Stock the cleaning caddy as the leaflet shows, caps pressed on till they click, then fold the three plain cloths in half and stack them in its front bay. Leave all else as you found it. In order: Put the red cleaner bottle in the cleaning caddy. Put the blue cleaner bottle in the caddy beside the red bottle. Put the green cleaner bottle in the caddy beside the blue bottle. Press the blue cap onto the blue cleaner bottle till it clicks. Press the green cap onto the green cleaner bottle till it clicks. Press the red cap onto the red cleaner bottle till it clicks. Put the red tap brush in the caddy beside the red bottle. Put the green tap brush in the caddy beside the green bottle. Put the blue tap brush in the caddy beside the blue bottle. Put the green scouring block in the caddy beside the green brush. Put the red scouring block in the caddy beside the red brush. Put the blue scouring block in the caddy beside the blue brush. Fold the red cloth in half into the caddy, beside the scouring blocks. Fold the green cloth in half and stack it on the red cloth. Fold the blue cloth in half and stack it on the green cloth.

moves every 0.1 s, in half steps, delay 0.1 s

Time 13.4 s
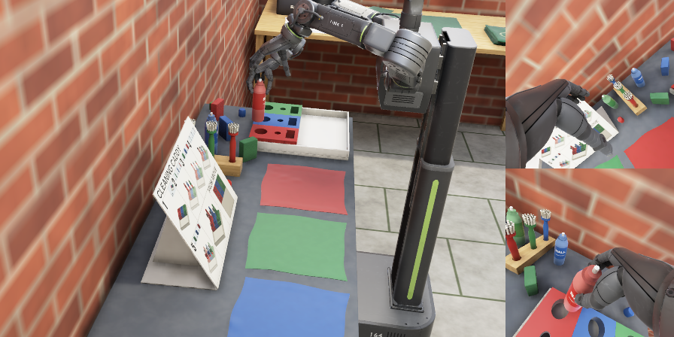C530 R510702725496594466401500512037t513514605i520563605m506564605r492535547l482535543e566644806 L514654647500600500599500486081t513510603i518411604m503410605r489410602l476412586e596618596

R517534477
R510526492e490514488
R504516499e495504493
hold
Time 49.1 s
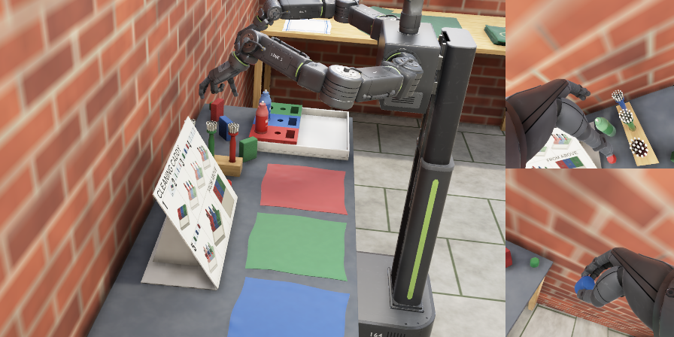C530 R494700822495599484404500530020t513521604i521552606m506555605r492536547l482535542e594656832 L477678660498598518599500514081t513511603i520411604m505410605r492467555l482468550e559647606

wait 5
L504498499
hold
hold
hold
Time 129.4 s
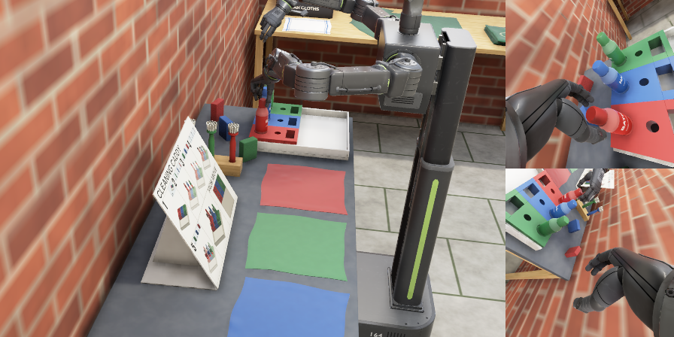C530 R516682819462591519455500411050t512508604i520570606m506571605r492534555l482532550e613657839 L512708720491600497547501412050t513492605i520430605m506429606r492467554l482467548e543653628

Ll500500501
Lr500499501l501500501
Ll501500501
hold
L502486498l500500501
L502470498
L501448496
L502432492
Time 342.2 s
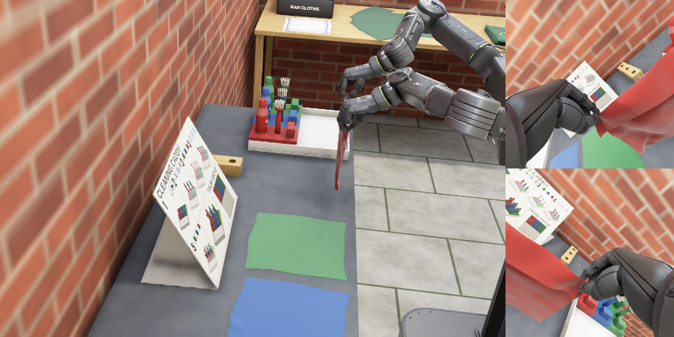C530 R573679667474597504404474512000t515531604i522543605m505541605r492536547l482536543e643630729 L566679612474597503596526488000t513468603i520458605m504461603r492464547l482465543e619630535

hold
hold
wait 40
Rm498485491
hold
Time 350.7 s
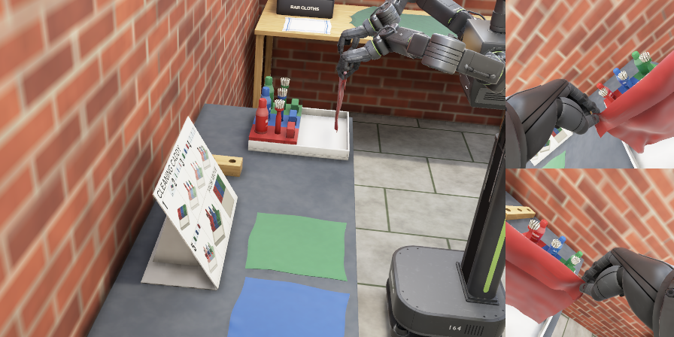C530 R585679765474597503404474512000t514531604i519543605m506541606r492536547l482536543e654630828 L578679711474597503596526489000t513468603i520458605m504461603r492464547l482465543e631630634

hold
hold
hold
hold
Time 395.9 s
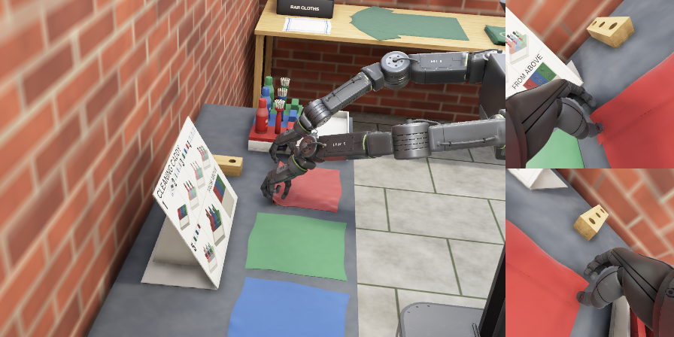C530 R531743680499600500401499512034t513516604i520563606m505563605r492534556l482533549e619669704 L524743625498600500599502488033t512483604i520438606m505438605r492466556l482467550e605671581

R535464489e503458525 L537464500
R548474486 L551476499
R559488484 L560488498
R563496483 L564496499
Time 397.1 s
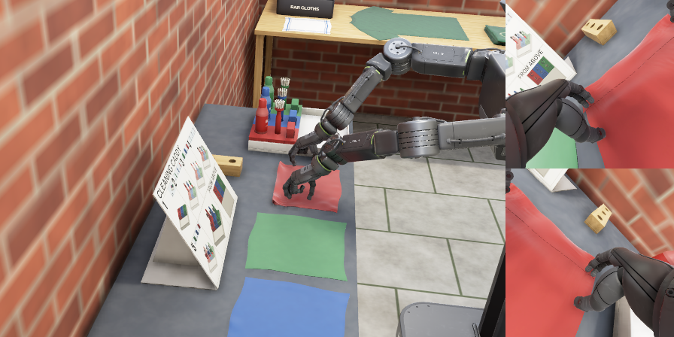C530 R548743675499600500401499513046t513510604i520568606m505568605r492534556l482533549e622661714 L541744626499600500599501488046t512490604i520431606m505432605r492466556l482467550e605663568

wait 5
L502498500
hold
L500498500
hold
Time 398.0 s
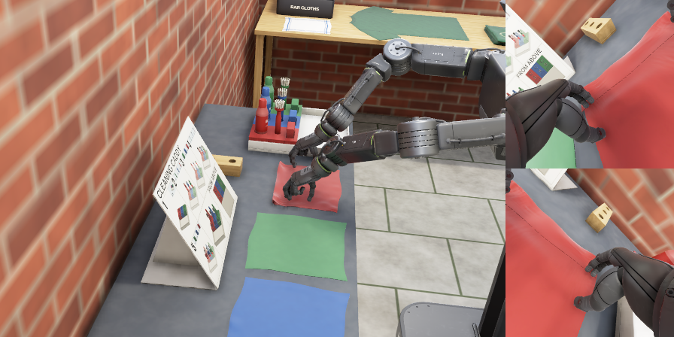C530 R548744675499600500401499513046t513510604i520568606m505568605r492534556l482533549e622661714 L541744626499600500599501488046t512490604i520431606m505432605r492466556l482467550e605663569

L502498500
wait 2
R502502500 L504502501
R502510500 L506512499
R502516498 L506516499
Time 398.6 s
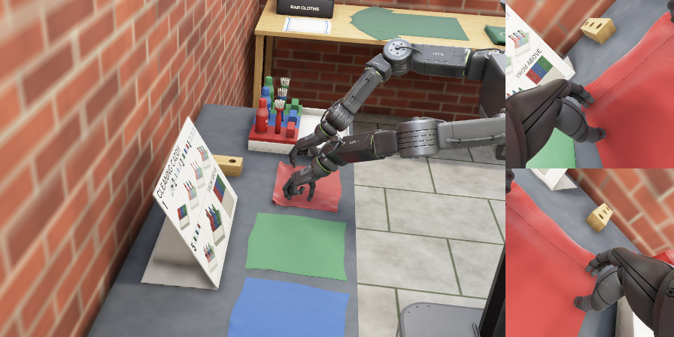C530 R548744675499600500401499513046t513510604i520568606m505568605r492534556l482533549e622662714 L541744626499600500599501488046t512490604i520431606m505432605r492466556l482467550e605663569

R502516498 L504516499
R502512498 L502510498
R502508500 L502508498
R504506501 L502506498
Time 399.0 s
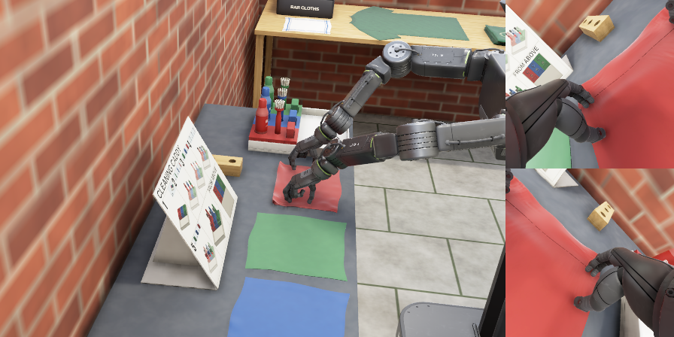C530 R548747675499600500401499513046t513510604i520568606m505568605r492534556l482533549e622663713 L542747626499600500599501488046t512490604i520431606m505432605r492466556l482467550e605665569

R504506501 L502508498
R502508500
R502510500 L502506498
R502508500
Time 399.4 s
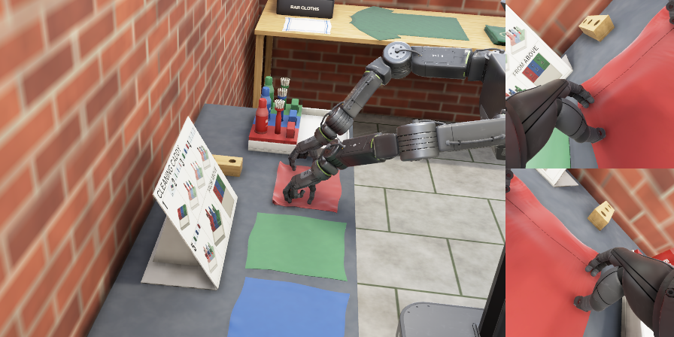C530 R548747675499600500401499513046t513510604i520569606m505569605r492534556l482533549e622664713 L542747626499600500599501488046t512490604i520431606m505431605r492466556l482467550e605666570

hold
hold
Rt500499501m500500501
hold
Li499501500m499500501
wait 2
R502508500t500505500i500494500m500495500l501499501 Lt500494500i500505499m500505500
R502506500t500510500i500490500 Lt501495500i501510500
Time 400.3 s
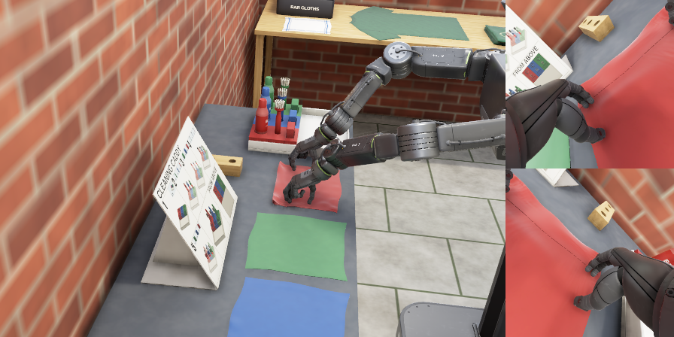C530 R548747675499600500401499513046t513510605i520569605m505569605r492534556l482533549e622664713 L542747626499600500599501488046t512490604i519432606m505431605r492466556l482467550e605666570

Ri500495500 Li501505500
R502506500t500500499i500494500m500499500 Lt500495500i500504500m500505500
Rt501511498i499495499m500494499r500500499l500500499 Li500503500m500506500
Rt502523495i499489498m500489497r500500497l500500498 Lt500499500
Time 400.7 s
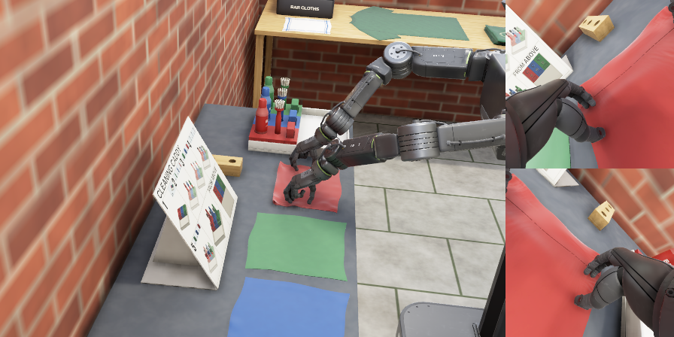C530 R548747675499600500401499513039t512512605i520560606m505566605r492534556l482532550e622664713 L542747626499600500599501488041t512489604i520439605m505433606r492466556l482467550e605666570

Rt503532491i498485496m499484496 Li500501500m500501500
Rt503530491i499487496m499486496l501500498 Lt501486498i499505499m500507498r500500499l500500499
R500502500t502519493i499490497m500489497r500500498l501501498 L502506498500500498500t502475495i499510497m500512496r500500497l500500498
R502500500t500503500i500496500m500495500r500500498 Lt503467491i498513496m500516495l501500498
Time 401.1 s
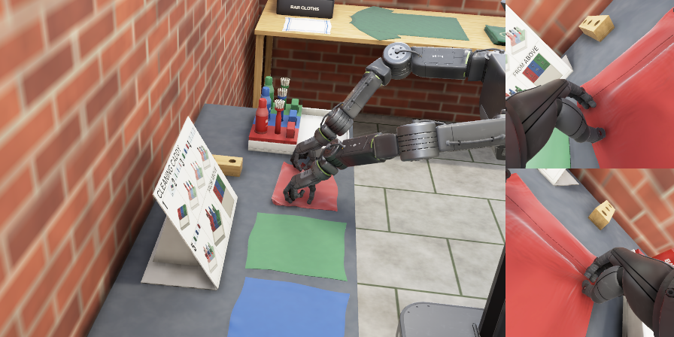C530 R548748675499600500401499513002t515536599i519548602m505554602r492534553l483532548e622665713 L542747626499600500599501488037t512489604i520443605m505436605r492466555l482467550e605666570

R502502500t499499502i500498501m500497501r500500498l500500498 Lt503469491i499512496m499512496l501500498
Rt499496502r500500498l500500498 Li499509498m499509498r500500498l501499498
Rt499496502r500500498 Lt500499501i500504500m500503501r500500498
Rt499495502i501500501m500499501r500500498l500501498 Lt499505504i500503501m500500503r500500498l500500498
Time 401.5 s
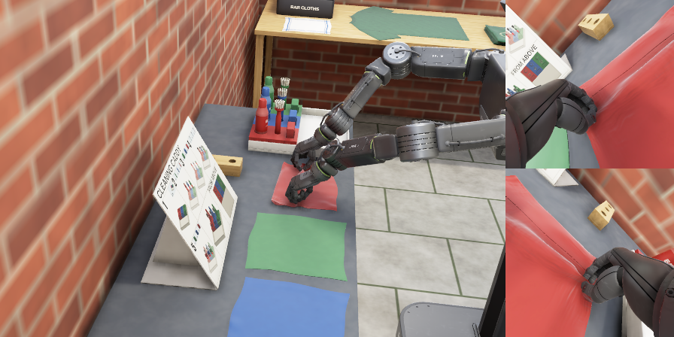C530 R548748675499600500401499513003t514534601i519547604m505552604r492534551l482533545e622664713 L541748626499600500599501488000t514460597i519453602m504451600r492466552l483467547e605666570

Rt499495502i501501501m500500501r500501499l500501499 Lt499519507i501486503m501490505r500499503l500500503
R502498500t499494502l500501500 L502498500t499518505i501483502
R502500500t499496502r500501501l500500502 Li501481502m500491502l500500503
Lt499510501i501485501m500493501r500500501
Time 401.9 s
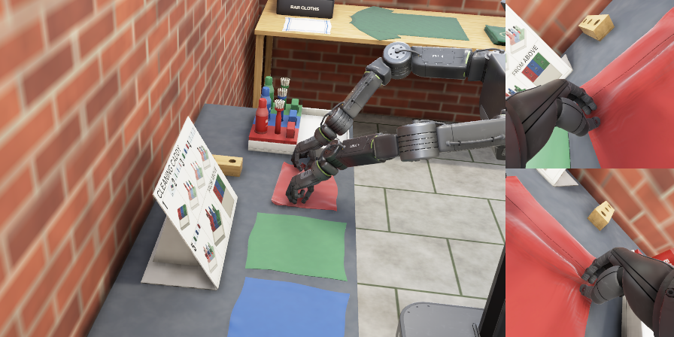C530 R548747675499600500401499513008t513529603i519547604m505552604r492535549l482534544e622664713 L542747626499600500599501488017t513474603i519444605m505446604r492465554l482467549e605666570

Rt500499500m500499500r500500502 Lt499508501m500494501r500501501
Ri500499500 Lm500495501
Ri500499500 Lt499505501i501498501m500496501
Rt499499501i500500501l500500501 Li500501501
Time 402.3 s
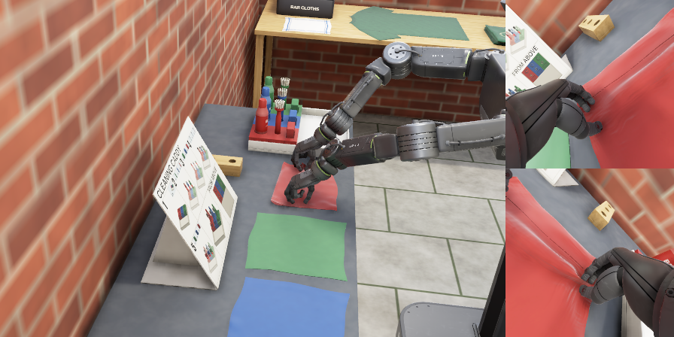C530 R548747675499600500401499513008t513529603i520547604m505552604r492535551l482534546e622664713 L541747626499600500599501488030t513479604i520434605m505441605r492466555l482467550e605666570

Rr500500501 Lt500505501i500503500
Rt499498501 Li500504500m501498501
Rt499499500r500500501l501499501 Li500505500
Rr500499501 Lt500503501i500505500m501499501
Rr500499501l500499501 Lt500502501i500505500
Rr500500501l500500501 Li500506499m500500501
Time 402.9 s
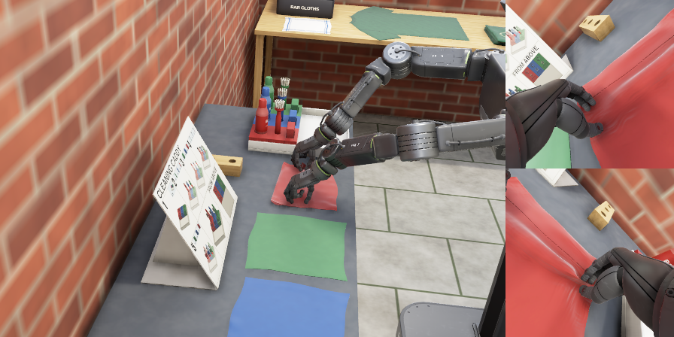C530 R548747675499600500401499513008t513529604i519546605m505551604r492534553l482533548e622664713 L541747626499600500599501488030t513481605i520437606m506440606r492466555l482467550e605666570

Rt500499501m500500501 Lt500502500
Rr500500501 Lt500502500m500501500
Rt500505499i500498499m500497499 L504502499t500507500i500495500m500495500
Rt501515495i499492497m500492497r500500499l500500499 L504496499t500514499i499489500m499488499
R502502500500500498500t503525489i498487495m500487494r500500498l500500498 L504492499t500517499i499488500m499485499
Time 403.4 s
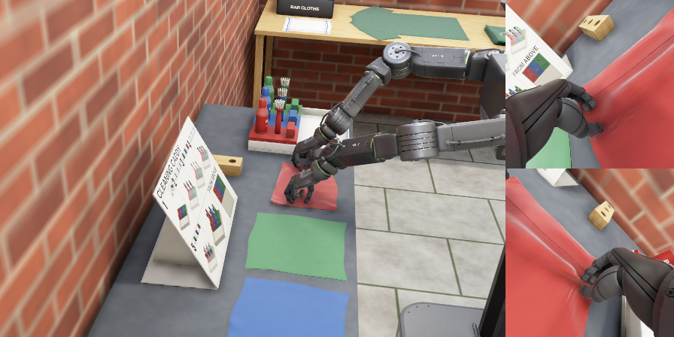C530 R548747675499600500401499513007t513529604i519546605m505551605r492534554l482533549e622664713 L541747626499600500599501488028t513481605i520442605m506439606r492466555l482467550e605666570

Rt503525488i497488495m499488495 L502492500t500516499m499487499
Rt503524488m499489495r500500498l501501498 Lt500504500i500496500m500496500
Rt503525488i497489495m499489495r500500498l501501498 Lt500497500m500502500
Rr500500498 Lt500494500m500504500
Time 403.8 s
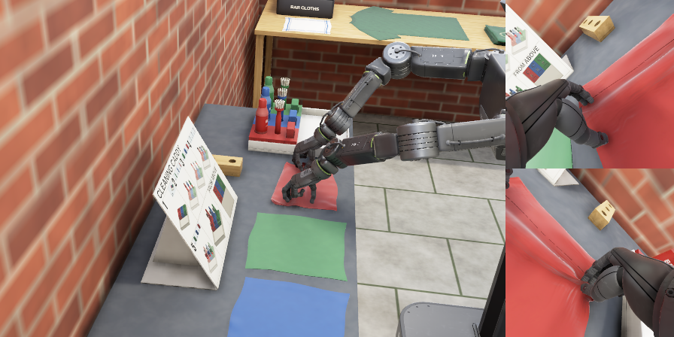C530 R548747675500600500401500513000t512533603i517543604m504547604r492534552l482533547e622664713 L542746625499600500599501488058t513498604i520430605m505425605r492466555l482467550e605665569

Ri500487494r500500498l500500498
Rt504525487m500488494r500500498 Lm500502500
Rt504526487i498487494r500500498l500500498
L500500498
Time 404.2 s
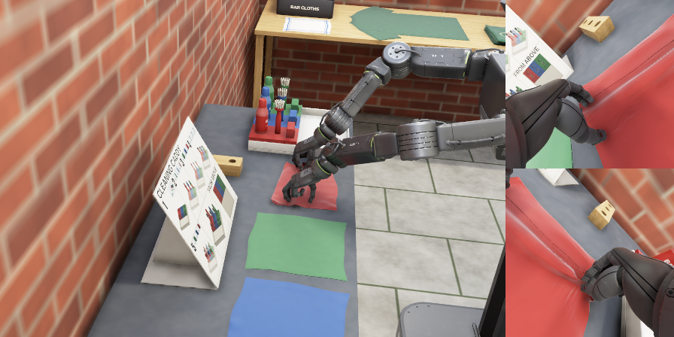C530 R548747675500600500401500513000t512533603i518542604m505547604r492534550l482534544e622664713 L542746626499600500599501488051t513492604i520430605m505429605r492466555l482467550e605665569

Rr499501499l500501499 L500500500
Rm498487493
Ri496487494 L500498500
Rr500501499
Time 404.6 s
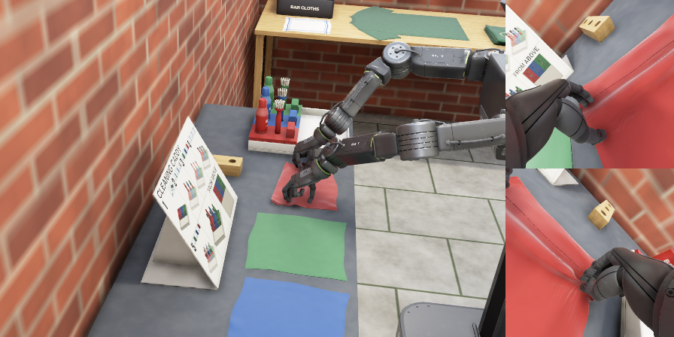C530 R548747675500600501401500513000t514533604i520542604m506547604r492535548l482534543e622664713 L541746626499600500599501488050t513492604i520430605m505429605r492466555l482467550e605665569

hold
Rr500501499
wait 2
L502502498
Rt503527486 L502504498
L502506498
L502508500
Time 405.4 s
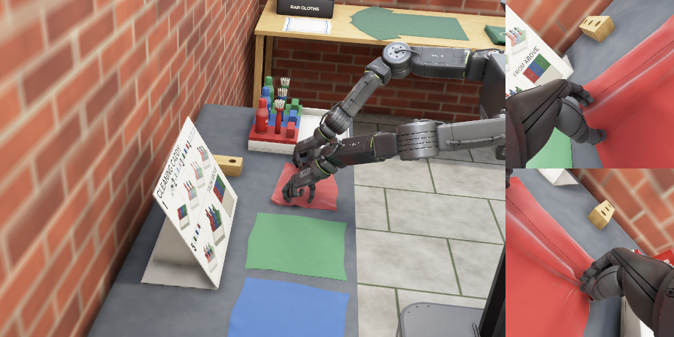C530 R547747675500600501401500513000t514532604i520541605m506546604r491536547l482535543e622664713 L541746626499600500599501488050t513492604i520430605m505429605r492466555l482467550e605665569

L502508500
L502508500
L502508498
hold
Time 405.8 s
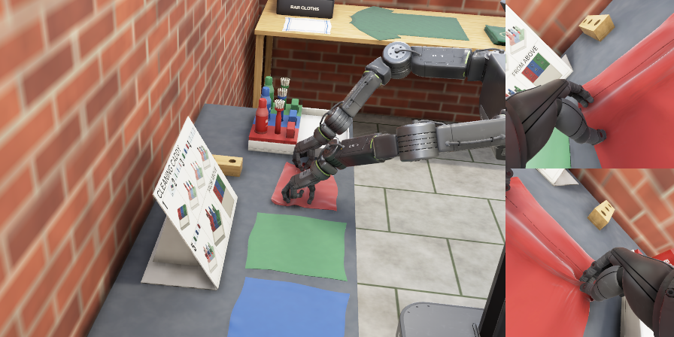C530 R548747675500600501401500513000t514532604i520541605m506546604r491536547l482535543e622664713 L541747626499600500599501488050t512492604i520430605m505429605r492466555l482467550e605666570

Lt500499501m501500501
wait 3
Lt500498500i500502500m501503500
L502506498t500496500i500505500m500505500
hold
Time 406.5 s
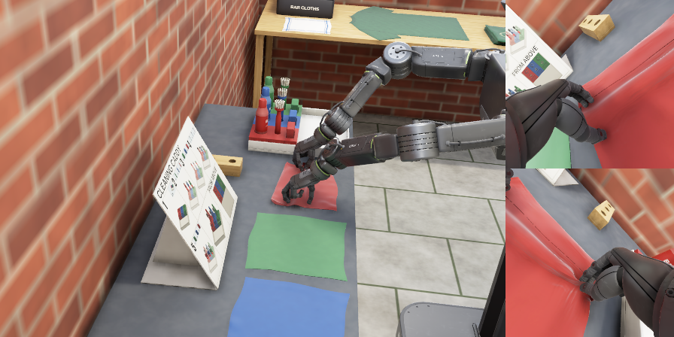C530 R548747675500600501401500513000t514532604i520541605m506546604r491536547l482535543e622664713 L541747626499600500599501488050t513492605i520430605m505430605r492466555l482467550e605666570

Li500505500m500505500
Li500505500
Li500505500
Lt500501500i500505500m501500500
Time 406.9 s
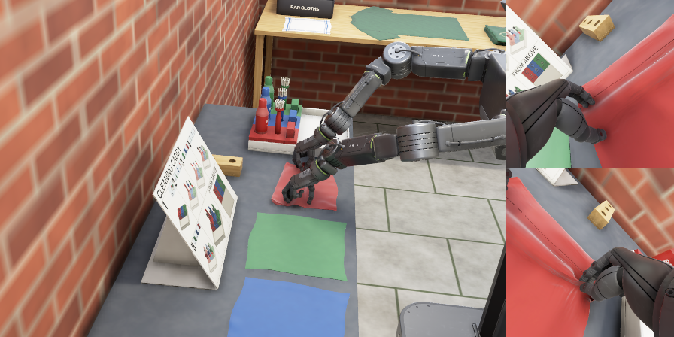C530 R548747675500600500401500513000t514532604i520541605m506546604r491536547l482535543e622664713 L541747626499600500599501488046t512492605i520436606m505431605r492466555l482467550e605666570

L502504498i500506500
Li500506500
L504506499i500506500
Li500507499
Lt500494500i500505499m500503500
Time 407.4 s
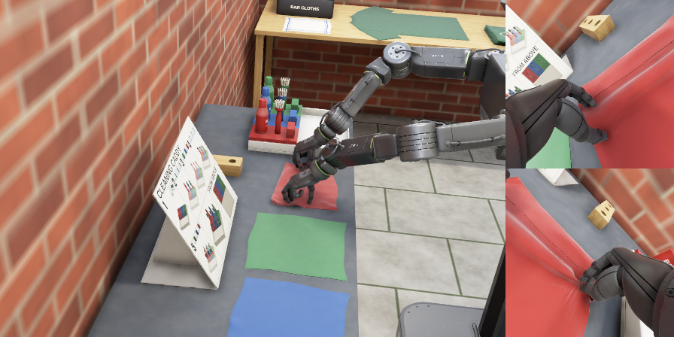C530 R548747675500600500401500513000t514532604i520541605m506546604r491536547l482535543e622664713 L541747626499600500599501488045t513493605i520440606m506431605r492466555l482467550e605666570

Lt501482498i499511497m499509498r500500498l500500499
L504506499t502471494i498516495m499514496l500500498
Lt503468492i498516495m499514496r500500497
Lt503471491i498513496m500512497l501500498
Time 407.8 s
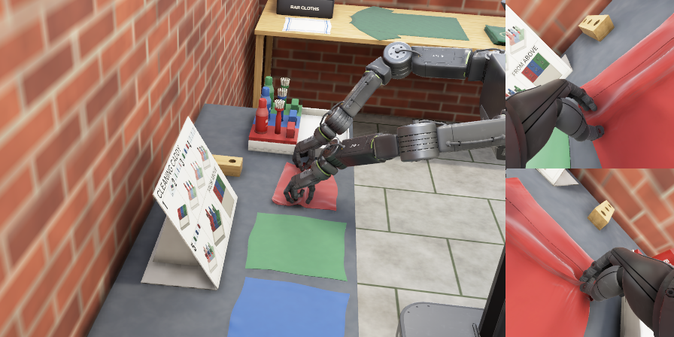C530 R548747675500600501401499513000t514532604i520541605m506546604r491536547l482535543e622664713 L541747626499600500599501488018t513478603i519452603m505442603r492466554l482467548e605666570

Lt501484494i499510497m500510498r500500498l501500498
L502500498i499510498m500508499r500500498
L502504498t501486495i498512497m500506500r500500498l500500498
Lt502484494i497513496m500506499r500500498l500500498
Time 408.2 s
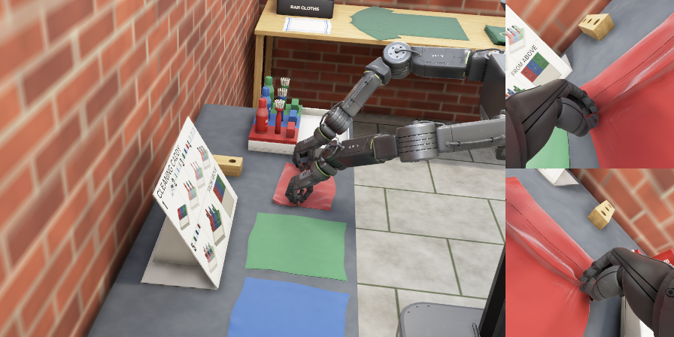C530 R548747675500600500401500513000t514532604i520541605m506546604r491536547l482535543e622664713 L541748626499600500599501488001t514468601i519457603m505452601r492466551l483467546e605666570

Lt502482492i497514495m500507498r500500498
Lt503480492i498515495m499507498r500500498l500499498
Lt503479491i496515494m499508497r500499498
Lt503478490i496515493m499509496
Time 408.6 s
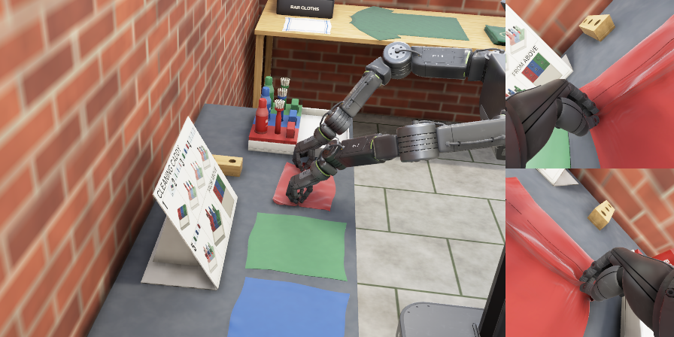C530 R548747675500600501401500513000t514532604i520541605m506546604r492536547l482535543e622664713 L541747626499600501599501488000t513469602i519459605m505454602r492466549l482466544e605666570

L504506499t503477489i495516492m500509496l500499499
Lr499499499
Lm500509496
Lt503476489
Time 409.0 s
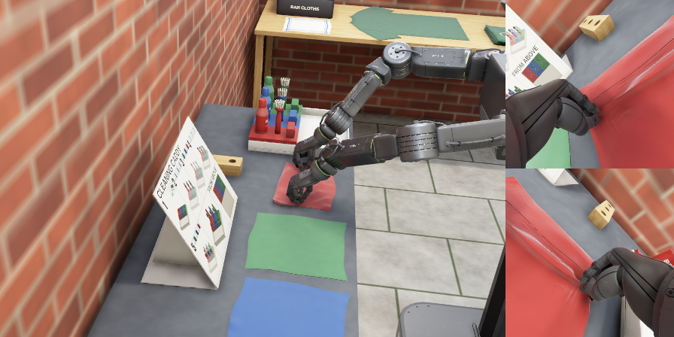C530 R548747675500600500401500513000t514532604i520541605m506546604r491536547l482535543e622664713 L541747626499600501599501488000t513469603i520460605m505455603r492465547l482465543e605666570

Lm499509496r500499499
L504506499t503475489
Li494516492
Lm500510495
hold
Lt503474488
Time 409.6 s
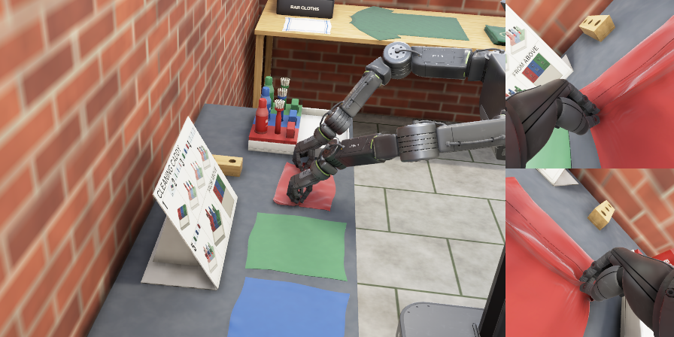C530 R548747675500600501401500513000t514532604i520541605m506546604r491536547l482535543e622664713 L541747626499600500599501488000t514469603i520460605m507456603r492464547l482465543e605666570

L504506501
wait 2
R502496498498500500500 L504500501m497510495
R502490498498498500500 L504494501498502498500
R502482498 L502486500
R502472498 L504476501
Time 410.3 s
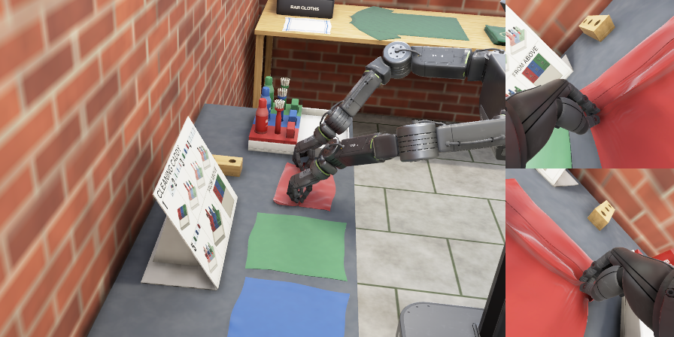C530 R548747675500600500401500513000t514532604i520541605m506545604r492536547l482535543e622664713 L541747626500600500599500488000t514469603i521460605m507456603r492464547l482465543e605666570

R504462499m498490495 L504462499
R504452501 L504452499t503473487
R504444501 L502442498
R502436500 L502436500
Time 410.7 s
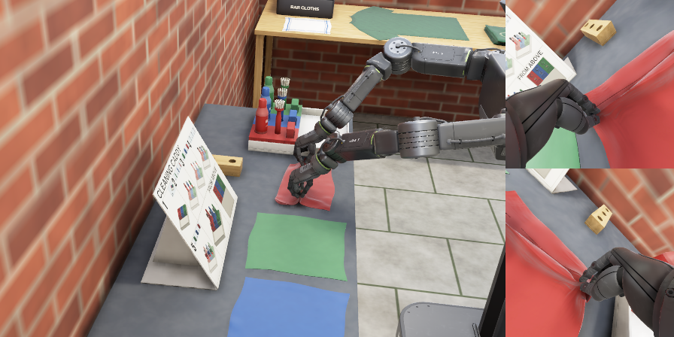C530 R548741675500600500401500512000t514533603i521542605m502542602r491536547l482535543e622661715 L541741626500600500599500487000t514469603i521460605m507456604r492464547l482465543e605663568

R502428500e505456507 L500428500e501454488
R502422500e505452507 L502424500
R502418500e505450505 L502418498
R504416501 L504416499
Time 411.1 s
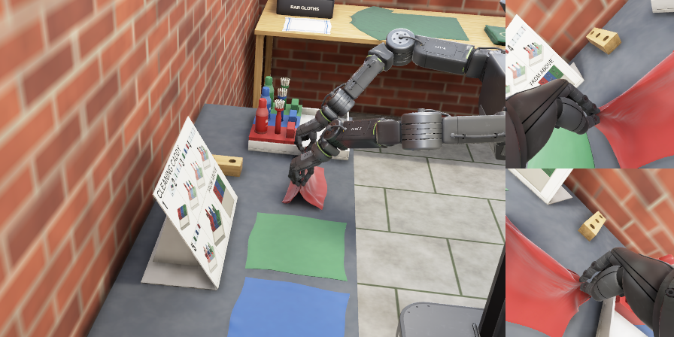C530 R548730675500600500401500512000t514533603i521542605m502541602r491536547l482535543e623654717 L541730626500600500599500487000t514469603i521460605m507456604r492464547l482465543e605657566

R502416500 L504416499
R502416498 L502416500
R502418500 L502418500
R504424499 L502422500
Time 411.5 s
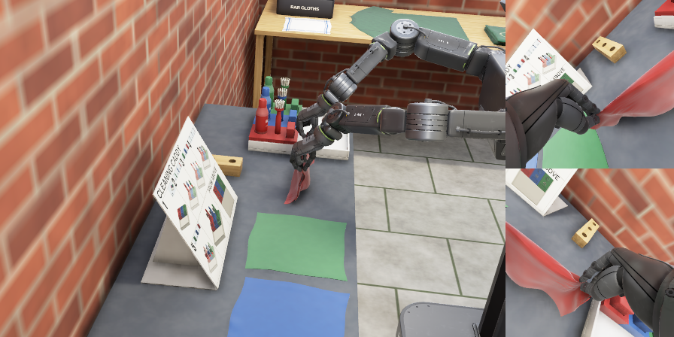C530 R548717675500600500401500512000t514533603i521542605m502541602r491536547l482535543e625647719 L541717626500600500599500487000t514469603i521460605m507456604r492464547l482465543e606649564

R504430501e506466499 L502430498
R502438500 L502438498e506468499
R502450500 L502450498
R502462498 L504462501
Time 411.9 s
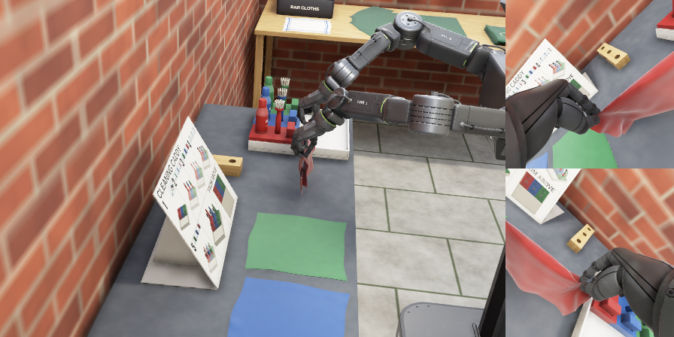C530 R548706675500600500401500512000t514533603i521542605m502541602r491536547l482535543e627641720 L541707625500600500599500487000t514469603i521460605m507456604r492464547l482465543e607644562

R502476500 L504476501
hold
hold
hold
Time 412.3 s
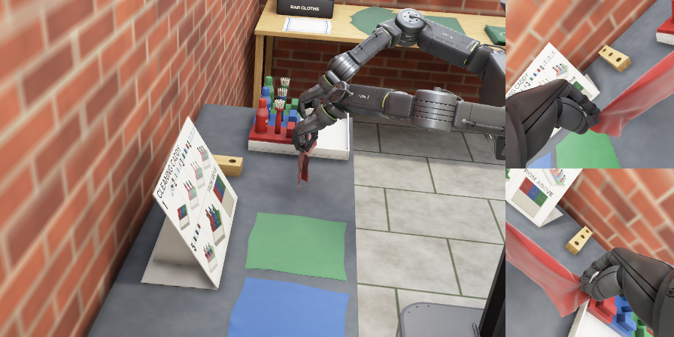C530 R548703675500600500401500512000t514533603i521542605m502541602r491536547l482535543e627639720 L541703626500600500599500487000t514469603i521460605m507456604r492464547l482465543e608641562

R504498499
hold
hold
hold
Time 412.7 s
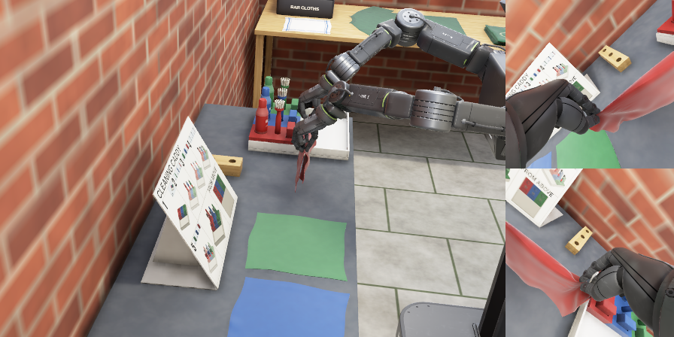C530 R548703675500600500401500512000t514533603i521542605m502541602r491536547l482535543e627639720 L541703626500600500599500487000t514469603i521460605m507456604r492464547l482465543e608641562

hold
hold
hold
hold
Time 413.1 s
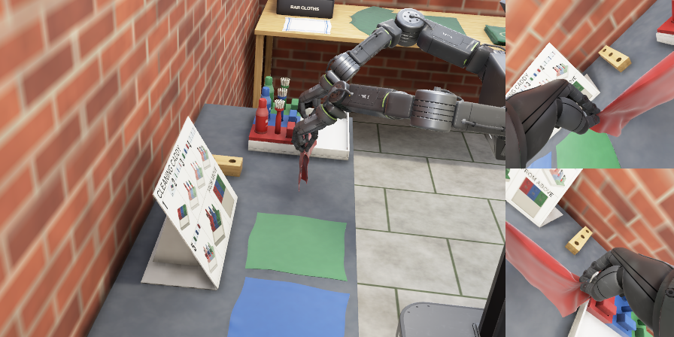C530 R548703675500600500401500512000t514533603i521542605m502541602r491536547l482535543e627639720 L541703626500600500599500487000t514469603i521460605m507456604r492464547l482465543e608641562

hold
hold
hold
hold
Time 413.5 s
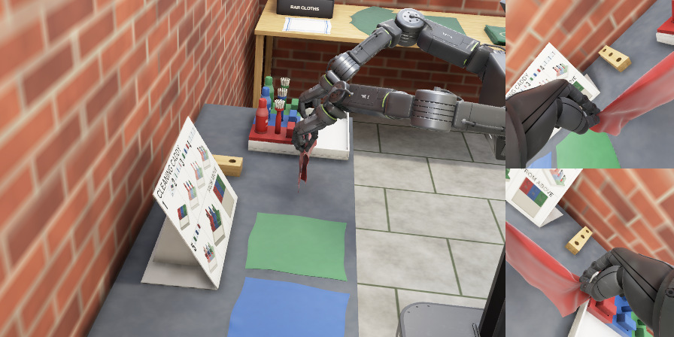C530 R548703675500600500401500512000t514533603i521542605m502541602r491536547l482535543e627639720 L541703626500600500599500487000t514469603i521459605m507456604r492464547l482465543e608641562

hold
hold
hold
hold
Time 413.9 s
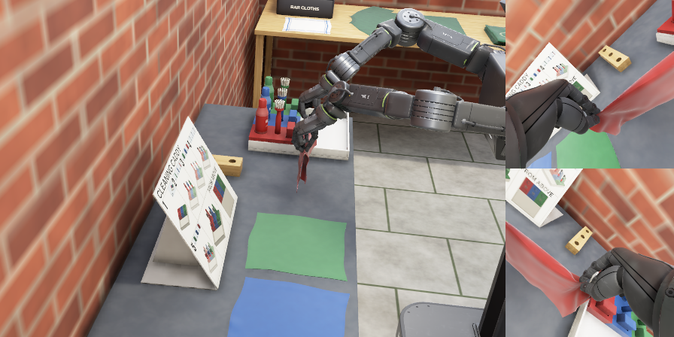C530 R548703675500600500401500512000t514533603i521542605m502541602r491536547l482535543e627639720 L541703626500600500599500487000t514469603i521459605m507456604r492464547l482465543e608641562

hold
hold
hold
hold
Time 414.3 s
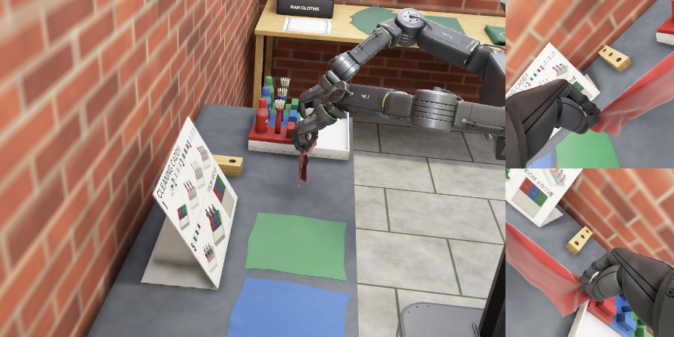C530 R548703675500600500401500512000t514533603i521542605m502541602r491536547l482535543e627639720 L541703626500600500599500487000t514469603i521459605m507456604r492464547l482465543e608641562

hold
hold
Lm497511494
hold
hold
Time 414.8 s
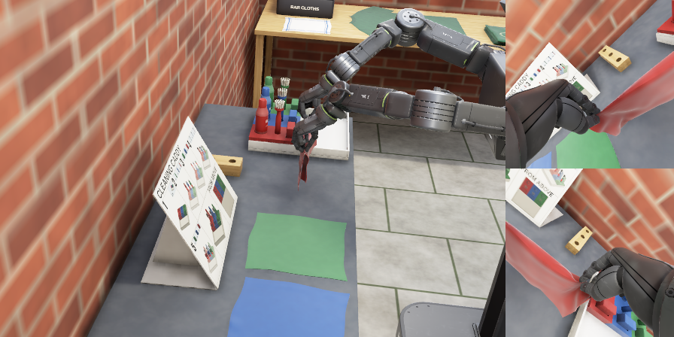C530 R548703675500600500401500512000t514533603i521542605m502541602r491536547l482535543e627639720 L541703626500600500599500487000t513469603i521460605m506456604r492464547l482465543e608641562

hold
hold
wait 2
R496480501 L496482499
R491466502 L492466500
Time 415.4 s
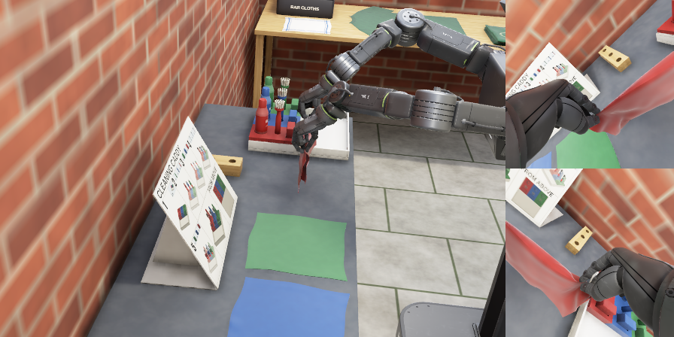C530 R548703675500600500401500512000t514533603i521542605m502541602r491536547l482535543e627639720 L541703626500600500599500487000t513469603i521460605m502457604r492464547l482465543e608641562

R492466500 L492466500
hold
R500490500 L500490500
hold
